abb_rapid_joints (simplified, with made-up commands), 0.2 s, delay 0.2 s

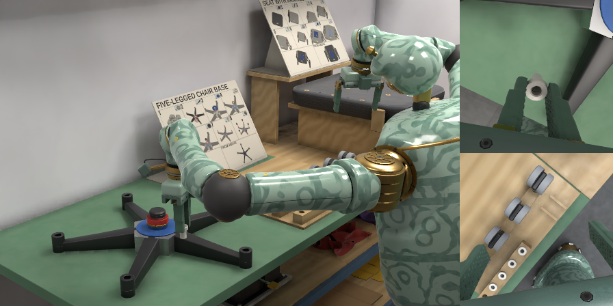R joints 156 62 -113 115 148 -123 132, 477 -330 274, 18 -14 -97, -64 -77 0, 110. L joints 112 65 -90 100 132 -115 -88, 532 367 124, 0 -2 -100, 32 -95 2, 22. Torso joints 177. Base. Camera -402 1343 758, 60 -73 -32, -77 -63 0
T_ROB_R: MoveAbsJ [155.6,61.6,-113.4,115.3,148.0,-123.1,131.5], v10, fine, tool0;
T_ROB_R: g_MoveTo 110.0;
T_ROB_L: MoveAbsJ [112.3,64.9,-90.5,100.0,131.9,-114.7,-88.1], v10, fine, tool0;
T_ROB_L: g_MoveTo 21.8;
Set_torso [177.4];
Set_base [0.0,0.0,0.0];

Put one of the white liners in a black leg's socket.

T_ROB_L: MoveAbsJ [110.9,68.2,-89.3,82.1,130.0,-115.9,-88.2], v400, fine, tool0;
T_ROB_L: g_MoveTo 0.4;
